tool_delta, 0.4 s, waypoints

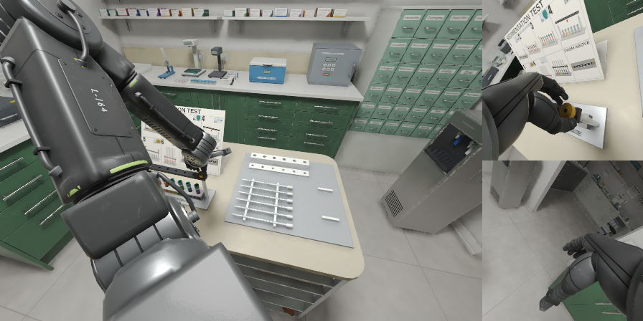R 495 286 -142, 0 100 0, 99 0 13, 81, tips 13 -10 103, 18 89 104, 3 90 105, -11 90 102, -24 88 86. L -140 441 445, 1 100 1, 49 0 -87, 32, tips 13 -17 104, 20 -62 105, 5 -62 106, -8 -34 55, -18 -32 50. Base. Head 54 41. Camera 1464, 0 65 76, 100 0 0

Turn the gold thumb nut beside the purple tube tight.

R500499500501501500500m500500500 L498503501500498474501t500500500r500500500l500500500 B500500500 E499500
